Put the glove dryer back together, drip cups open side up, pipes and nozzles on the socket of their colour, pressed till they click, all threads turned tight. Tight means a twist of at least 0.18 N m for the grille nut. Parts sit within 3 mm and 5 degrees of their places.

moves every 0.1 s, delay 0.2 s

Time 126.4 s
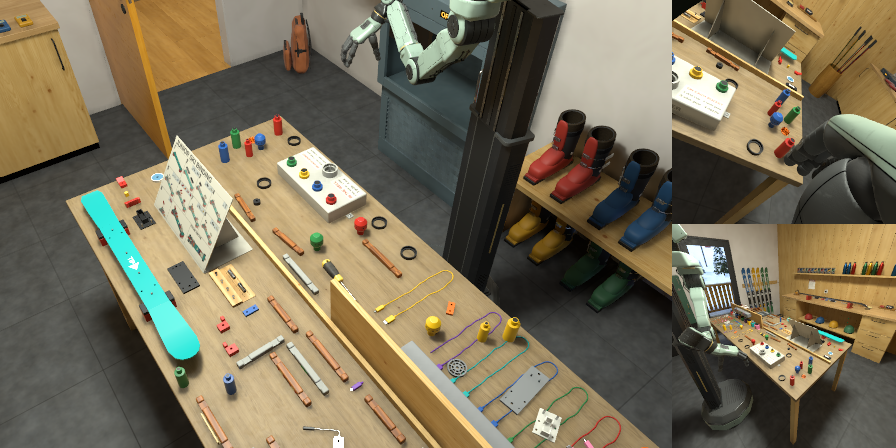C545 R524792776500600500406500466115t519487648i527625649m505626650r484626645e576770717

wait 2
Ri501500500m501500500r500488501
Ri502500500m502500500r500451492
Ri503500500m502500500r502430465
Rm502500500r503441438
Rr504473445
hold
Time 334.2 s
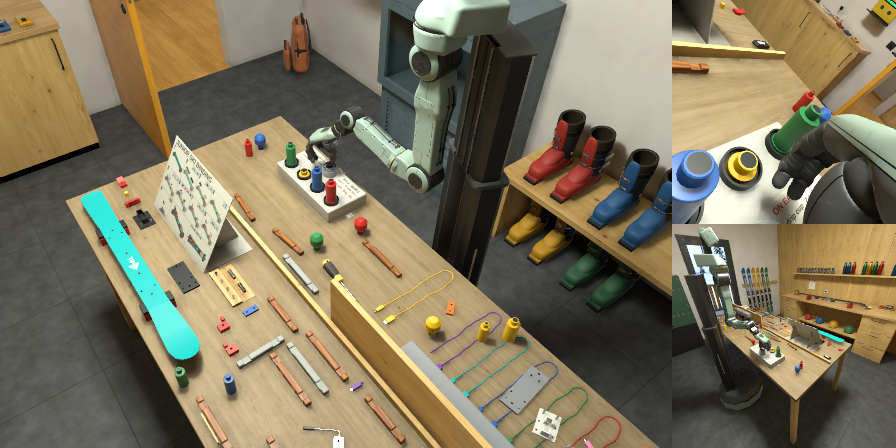C545 R481841673501600501413500550056t502512647i531588650m508588650r487549579e566796601

R509506512500496502500t517516501
R513507506500496502500t512521500
R515507499500496502500t506522499
R513507491501495502500t502521499
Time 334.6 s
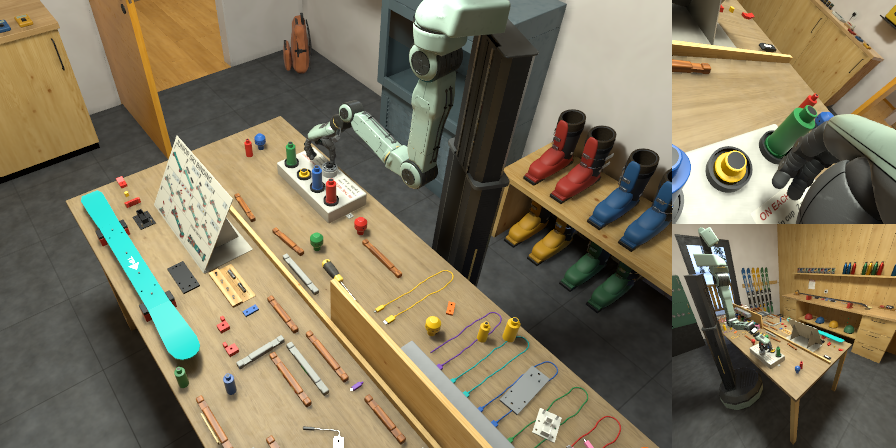C545 R483841678501600500410501544059t523509649i531588650m508588650r487549579e564796603

R508507484501495501500t499517499
R506507483501497501500t498512499
R510507487t500507500
R511507492t501501500
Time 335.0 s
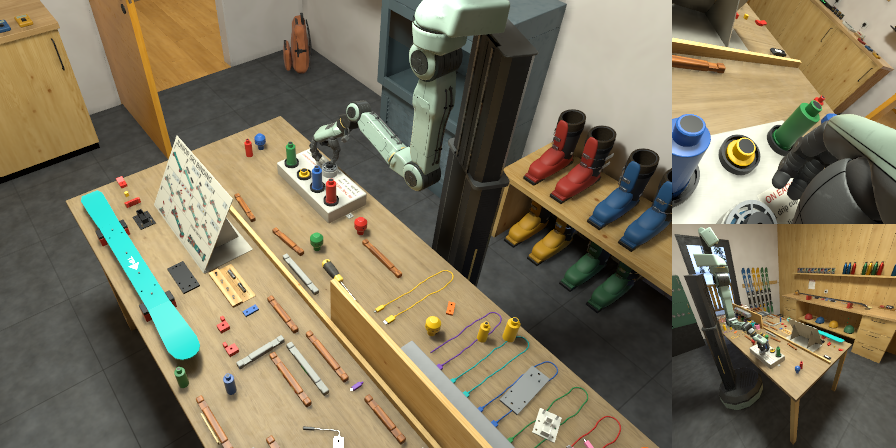C545 R488841674501600500407501538038t522530648i531588650m508588650r487549579e568796598

Rt501495502
Rt501489503
R503506499499500500500t500485503
Rt500482503
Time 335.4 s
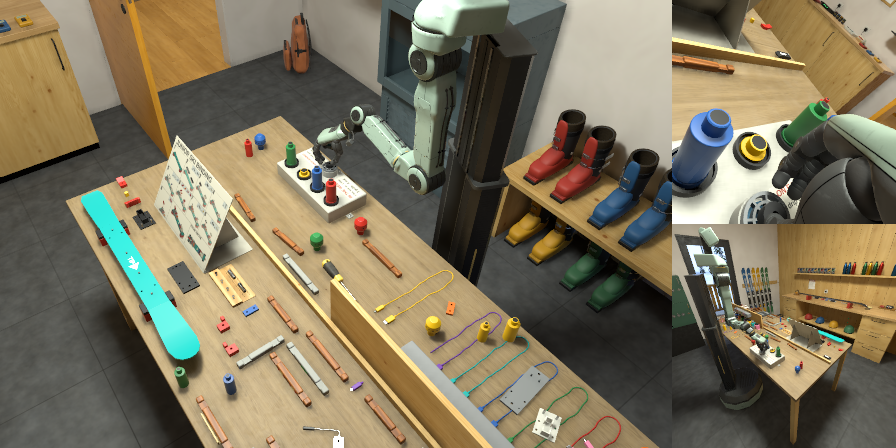C545 R490841672500600501407500538028t521541646i531588650m508588650r487549579e569796596

Rt499485502
Rt498496500
hold
R500502499t499502499
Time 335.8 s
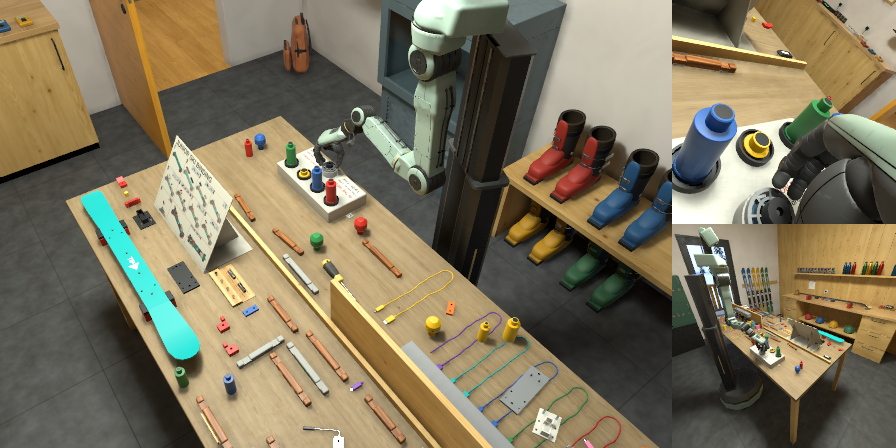C545 R491843672500600500407500538046t521522649i531588650m508588650r487549579e570796595

Rt499506499i500497500m500497500
R500501500t500506500i500496500m500496500
Rt500504500i500496500m500496500
Rt500503500i500496500m500496500
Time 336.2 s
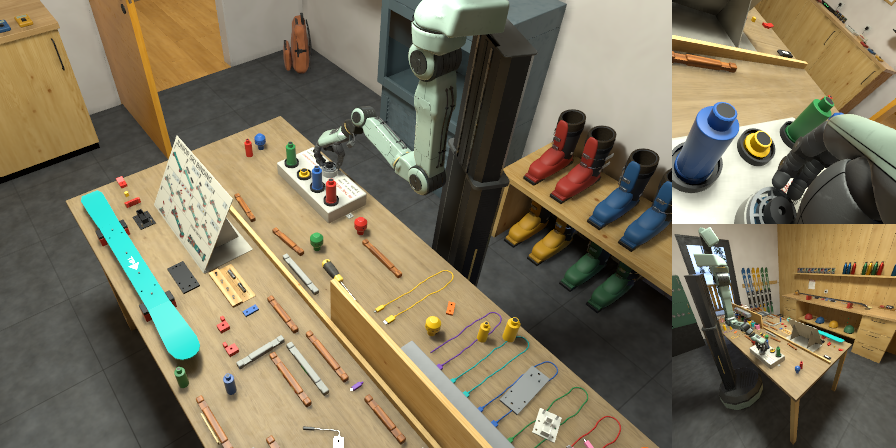C545 R491843671500600500407500538041t519526648i531586650m508586650r487549579e570796595

Rt500503500i500496500m500496500
Rt500503500i500496500m500496500
Rt500503500i500496500m500496500
Rt500504500i500496500m500496500
